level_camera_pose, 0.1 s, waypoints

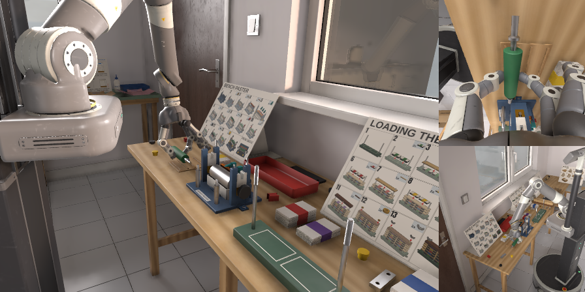R -146 404 1114, 13 98 -12, 87 -5 50, 25, tips 0 -26 176, 30 106 171, 0 22 178, -30 106 171. Base. Camera 463, 0 32 95, 100 -2 0
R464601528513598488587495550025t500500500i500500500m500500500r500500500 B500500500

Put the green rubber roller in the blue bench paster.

R463601528513598487587495549010t500523491i500493504m500465484r500493504 B500500501
